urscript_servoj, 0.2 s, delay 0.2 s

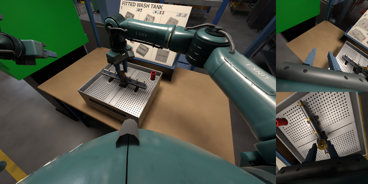R joints 92 0 -89 60 -88 92 -166, 524 45 199, 0 1 -100, -73 68 0, 34. L joints 39 61 -16 123 -130 85 37, 514 337 309, 78 2 -63, 1 -100 -1, 40. Torso joints 408. Base. Head -4 50. Camera 106 -5 531, 64 -5 -77, -7 -100 0
servoj([1.6105, -0.0041, -1.5520, 1.0555, -1.5445, 1.6011, -2.9027]) # right
rq_move(177) # right
servoj([0.6872, 1.0675, -0.2848, 2.1510, -2.2745, 1.4796, 0.6412]) # left
rq_move(163) # left
set_torso([0.408])
set_base([0.000, 0.000, 0.0000])
set_head([-0.0707, 0.8714])

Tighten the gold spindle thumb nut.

servoj([1.6114, -0.0042, -1.5541, 1.0563, -1.5437, 1.5998, -2.6789]) # right
rq_move(209) # right
set_base([0.000, 0.000, -0.0002])
set_head([-0.0717, 0.8687])
